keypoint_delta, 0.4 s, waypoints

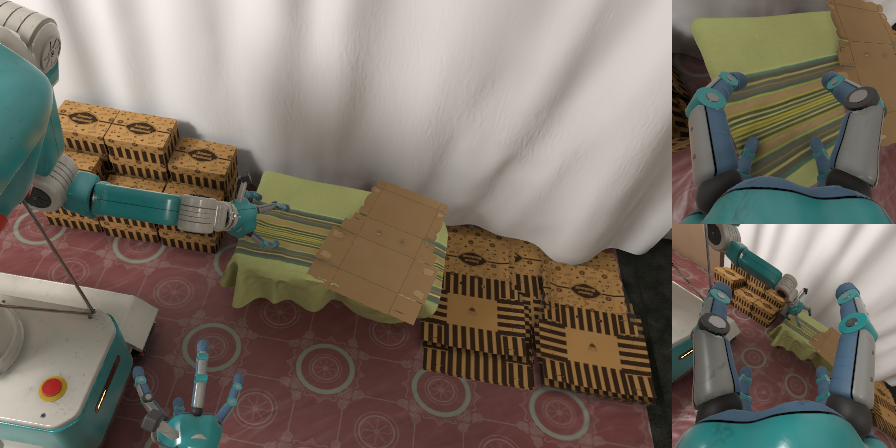R -153 817 357, -17 15 97, 93 35 11, 126, tips 0 -73 123, 72 0 123, 0 72 123, -72 0 123. L -81 1022 825, 57 66 50, 72 -69 7, 101, tips 0 58 123, 57 0 123, 0 -57 123, -57 0 123. Camera 1263, 6 78 63, 100 -7 0

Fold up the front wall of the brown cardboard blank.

L501487462495500488536470514t500487500i486500500m500513500r515500500
